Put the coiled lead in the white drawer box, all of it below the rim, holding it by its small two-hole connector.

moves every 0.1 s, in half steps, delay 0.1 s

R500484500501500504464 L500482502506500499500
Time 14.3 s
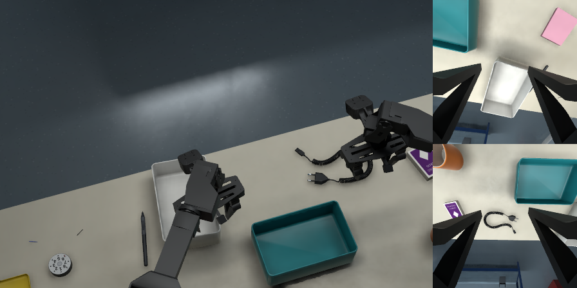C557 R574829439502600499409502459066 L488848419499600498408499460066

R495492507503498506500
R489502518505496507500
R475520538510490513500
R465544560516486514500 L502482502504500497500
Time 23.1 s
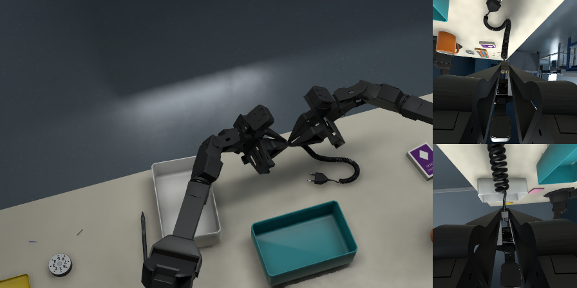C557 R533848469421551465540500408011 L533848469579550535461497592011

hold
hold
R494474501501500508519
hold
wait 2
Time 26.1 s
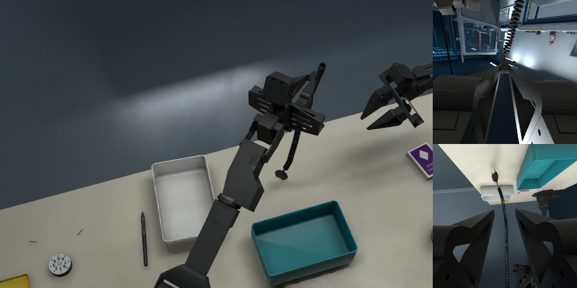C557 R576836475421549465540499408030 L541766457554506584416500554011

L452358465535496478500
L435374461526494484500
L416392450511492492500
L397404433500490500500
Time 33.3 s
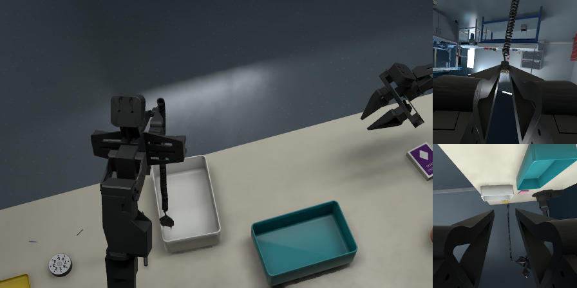C557 R576836475421549465540499408030 L467741422513535593401501514011

hold
hold
hold
hold
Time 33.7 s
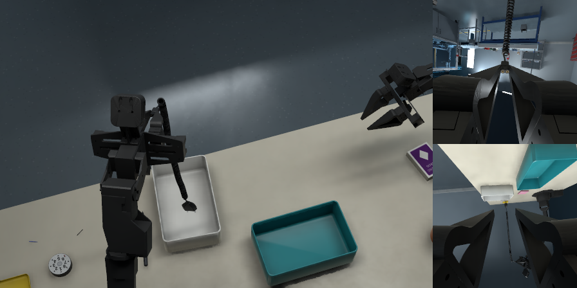C557 R576836475421549465540499408030 L467741422513535593401501514011

hold
hold
hold
hold
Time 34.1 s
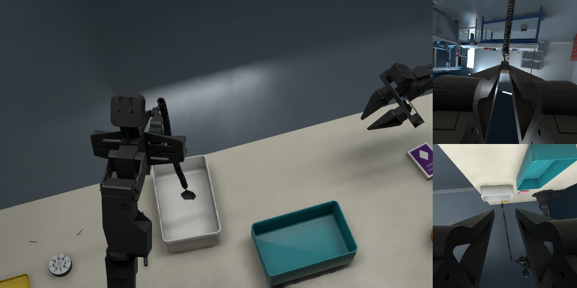C557 R576836475421549465540499408030 L467741422513535593401501514011

hold
hold
hold
hold
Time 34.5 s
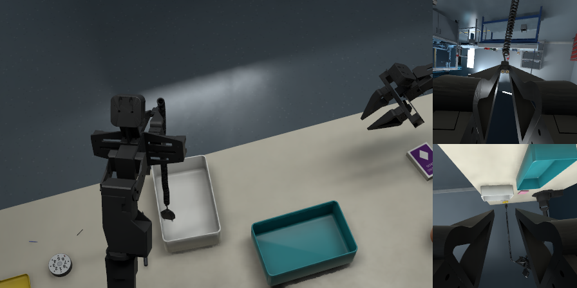C557 R576836475421549465540499408030 L467741422513535593401501514011

hold
hold
hold
hold
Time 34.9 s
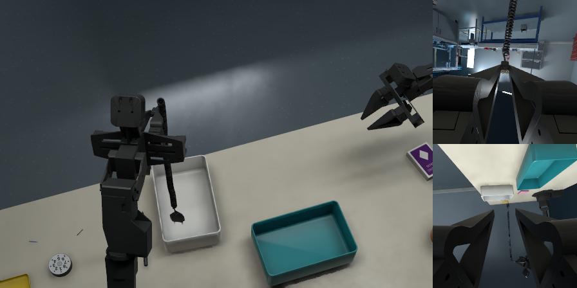C557 R576836475421549465540499408030 L467741422513535593401501514011

hold
hold
hold
hold
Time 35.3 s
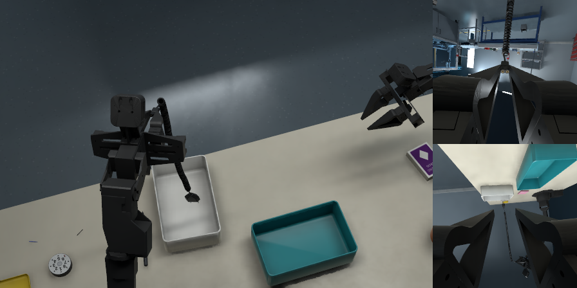C557 R576836475421549465540499408030 L467741422513535593401501514011

hold
hold
hold
hold
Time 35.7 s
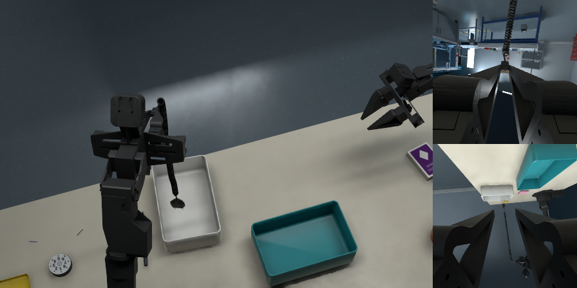C557 R576836475421549465540499408030 L467741422513535593401501514011

hold
hold
hold
hold
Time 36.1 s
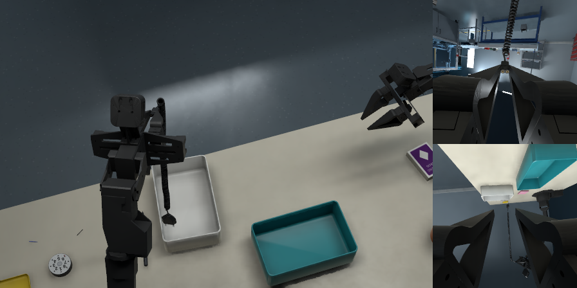C557 R576836475421549465540499408030 L467741422513535593401501514011

hold
hold
hold
hold
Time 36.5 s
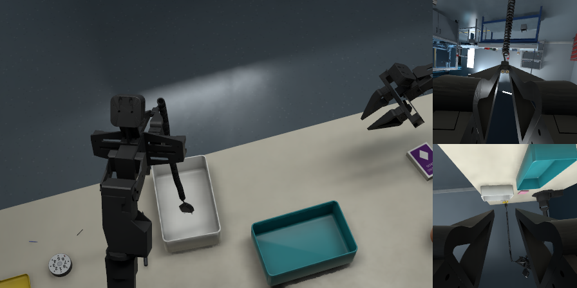C557 R576836475421549465540499408030 L467741422513535593401501514011

hold
hold
hold
hold
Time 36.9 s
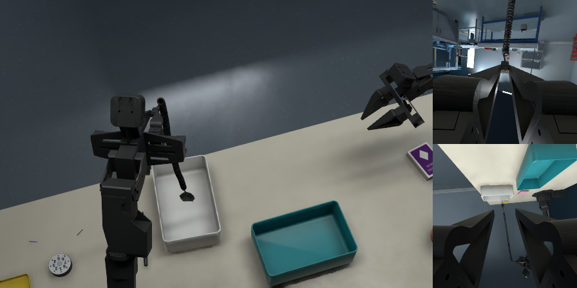C557 R576836475421549465540499408030 L467741422513535593401501514011

hold
hold
hold
hold
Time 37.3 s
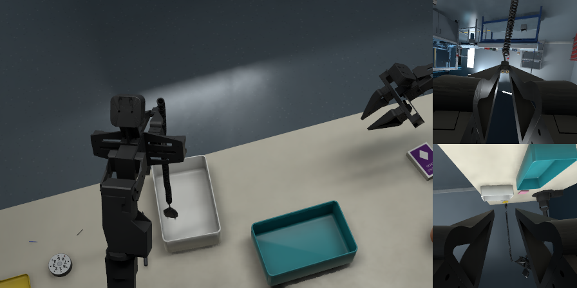C557 R576836475421549465540499408030 L467741422513535593401501514011

hold
hold
hold
hold
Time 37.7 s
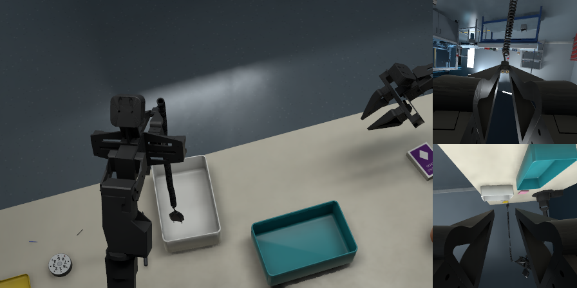C557 R576836475421549465540499408030 L467741422513535593401501514011

hold
hold
hold
hold
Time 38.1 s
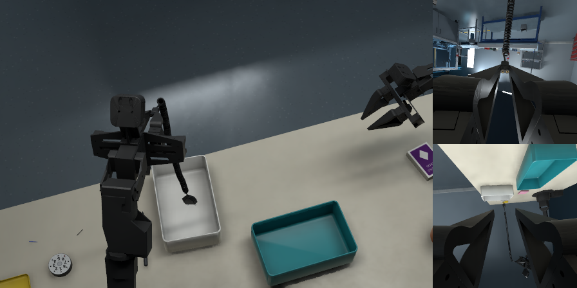C557 R576836475421549465540499408030 L467741422513535593401501514011

hold
hold
hold
hold
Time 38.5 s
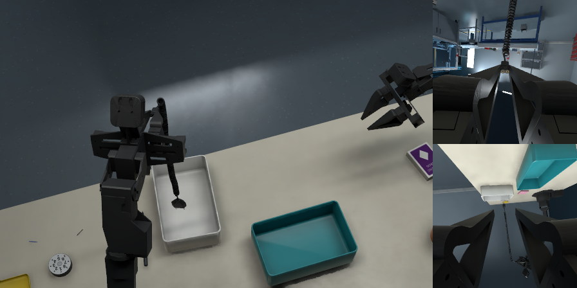C557 R576836475421549465540499408030 L467741422513535593401501514011

hold
hold
hold
hold
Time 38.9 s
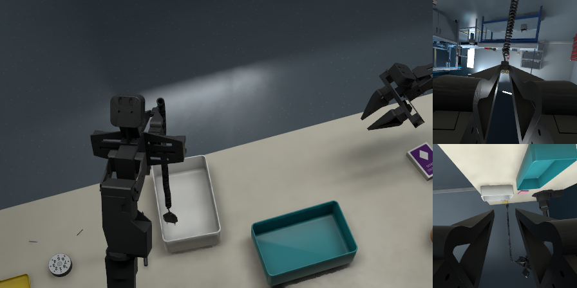C557 R576836475421549465540499408030 L467741422513535593401501514011

hold
hold
hold
hold
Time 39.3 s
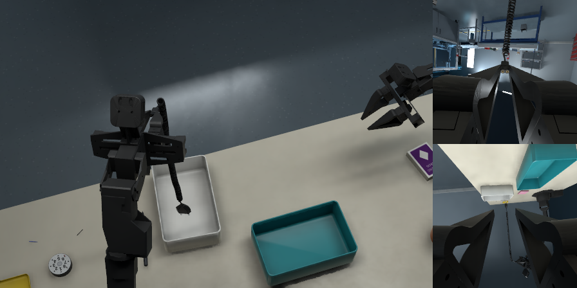C557 R576836475421549465540499408030 L467741422513535593401501514011

hold
hold
hold
hold
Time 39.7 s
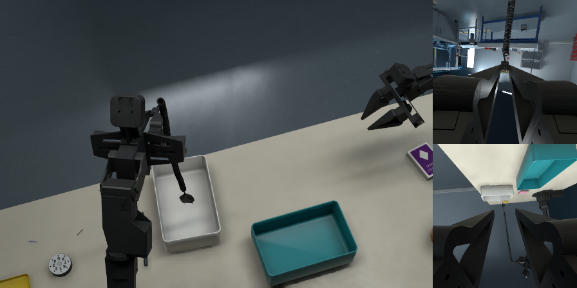C557 R576836475421549465540499408030 L467741422513535593401501514011

hold
hold
hold
hold
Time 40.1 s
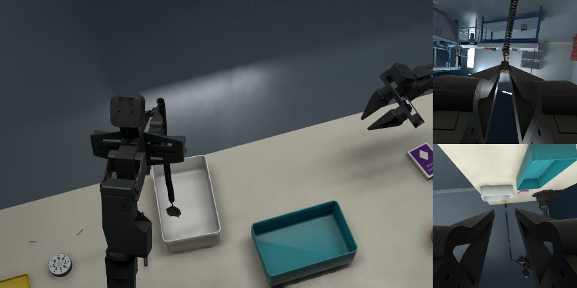C557 R576836475421549465540499408030 L467741422513535593401501514011

hold
hold
hold
hold
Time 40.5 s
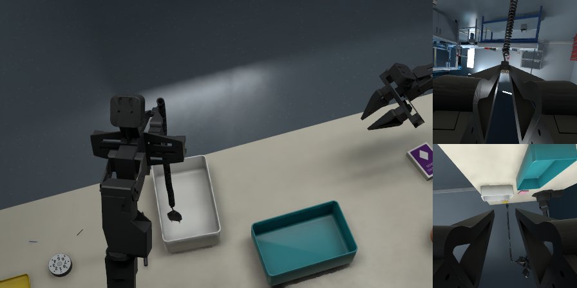C557 R576836475421549465540499408030 L467741422513535593401501514011

hold
hold
hold
hold
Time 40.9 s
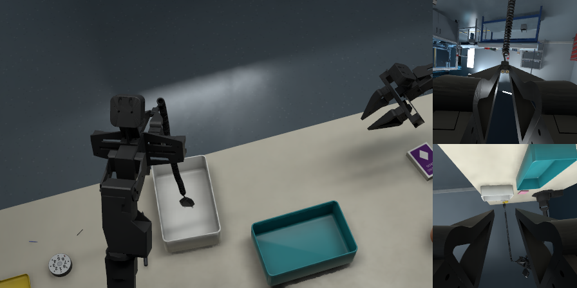C557 R576836475421549465540499408030 L467741422513535593401501514011

hold
hold
hold
hold
